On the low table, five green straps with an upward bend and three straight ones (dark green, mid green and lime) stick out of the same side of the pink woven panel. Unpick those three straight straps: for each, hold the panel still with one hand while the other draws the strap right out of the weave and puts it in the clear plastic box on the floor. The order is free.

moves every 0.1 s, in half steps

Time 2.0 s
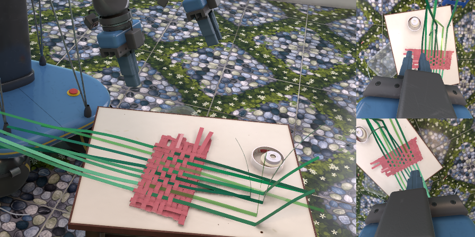C537 R493653478531593482449500414000e412609540 L540651531548586482464500407019e470617610

R552476447496492495500 L540474410493486482500
R546480452496492495500 L535476416494488485500
R540482460496494495500 L530478430495490486500
R530486470498496496500 L523484449496494489500
R517490480498496496500 L515490469498496493500
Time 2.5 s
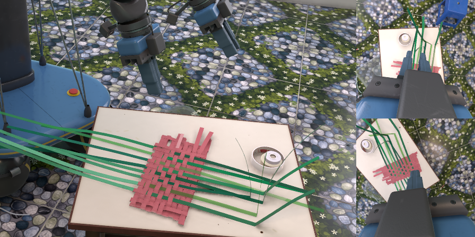C537 R504649466536592482454500411000e422593530 L549646511560578483473500404019e476602593

R507494490 L508494483
hold
hold
hold
hold
R502500501
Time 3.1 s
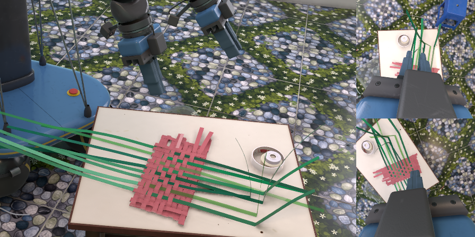C537 R504648466537591482455500411000e422592529 L549646510560578484474500403019e476599590

hold
R500498500e501504498 Le500506500
Re500510500 Le500512500
Re500514500 L500498500e500516500
R500498500e500518500 Le498518499
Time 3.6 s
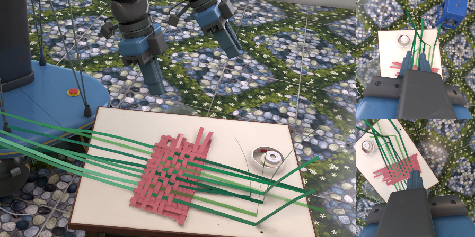C537 R505648466536591482455500411000e423594529 L549646510560578483474500404019e476601590

Re501520498 Le498522499
Re501524498 Le500524497
Re501526498 Le500526497
Re501528498 Le500528497
Re504528498 Le500530497
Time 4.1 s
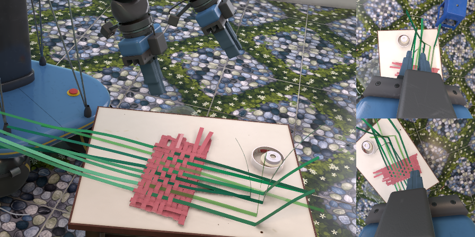C537 R505648466536591482455500411000e423601529 L549646510560578483474500403019e476608590

Re504530498 Le501532496
Re505532496 Le502532494
Re505530496 Le502532494
Re505528496 L500496500e502530494
Re505528496 Le502530494
